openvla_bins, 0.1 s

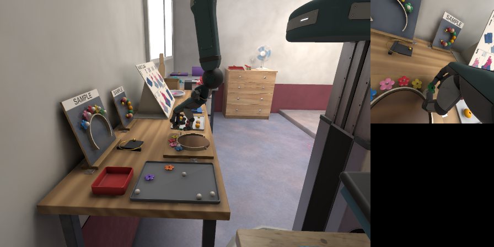R -16 30 788, -7 99 13, -78 -14 61, 12, tips 17 27 107, 18 64 108, 7 44 71. Base. Camera 327, 1 -94 -34

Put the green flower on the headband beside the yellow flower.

128 130 129 128 128 128 30 128 128 128 128 128 128 128 128 128 128 128 128
